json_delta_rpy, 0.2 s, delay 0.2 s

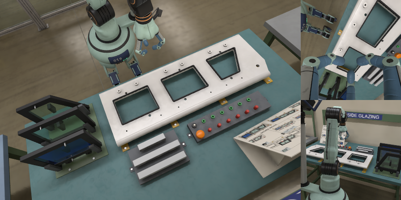R 407 99 288, 0 0 -100, 100 -2 0, 29, tips 0 -23 133, 19 11 132, -20 12 132. Base. Camera 936 -71 866, -46 11 -88, 42 90 -11

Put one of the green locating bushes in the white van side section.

{"base": {"forward": 17.4, "left": 34.5, "turn_left": 0.0}}
